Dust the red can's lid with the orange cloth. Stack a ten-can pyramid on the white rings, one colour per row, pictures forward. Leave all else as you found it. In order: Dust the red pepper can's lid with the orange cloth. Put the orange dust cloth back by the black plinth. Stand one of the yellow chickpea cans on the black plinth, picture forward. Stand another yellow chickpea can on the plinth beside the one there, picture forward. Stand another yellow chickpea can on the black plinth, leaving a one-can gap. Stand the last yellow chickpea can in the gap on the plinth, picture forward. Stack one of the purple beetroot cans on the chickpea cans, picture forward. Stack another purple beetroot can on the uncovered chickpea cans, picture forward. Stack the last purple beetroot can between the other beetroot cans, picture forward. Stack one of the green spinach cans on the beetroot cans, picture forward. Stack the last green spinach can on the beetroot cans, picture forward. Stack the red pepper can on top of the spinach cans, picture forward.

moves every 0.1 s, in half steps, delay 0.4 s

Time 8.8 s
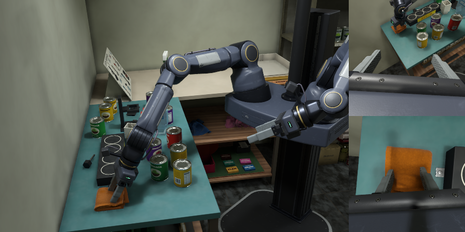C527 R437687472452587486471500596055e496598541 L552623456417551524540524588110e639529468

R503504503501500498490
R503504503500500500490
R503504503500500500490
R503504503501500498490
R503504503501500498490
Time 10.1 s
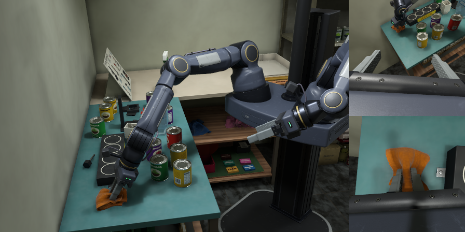C527 R437688471452586485471500596017e497598541 L552623456417551524540524588110e639529468

R501476502502500501494
R501452502
R503428503500500500500
R507406511
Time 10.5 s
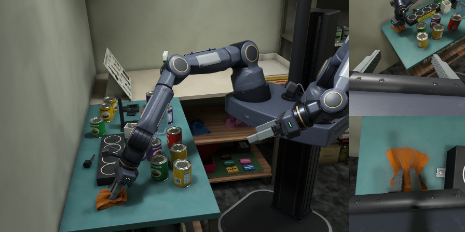C527 R437688471452586485471501596012e496598541 L552623456417551524540524588110e639529468

R511398518
R521400535500504500500
R534414554501510498500
R545438574502516499500
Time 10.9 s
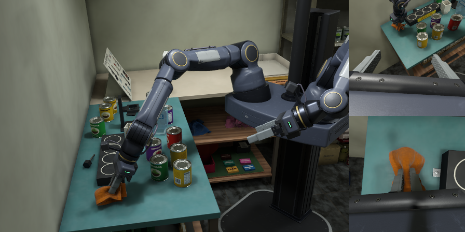C527 R437679472452586485471500596013e496591543 L552623456417551524540524588110e639529468

R552462586502522501500
R557480596500526500500
R560490599500528500500
R558496599502528499500
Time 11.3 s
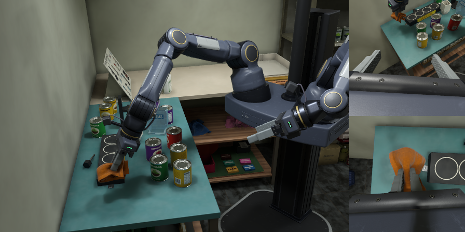C527 R442660478452586486474501597012e496573551 L552623456417551524540524588110e639529468

R559496597502528499500
R560496599501528498500
R562496602500528500500
R562498602500530500500
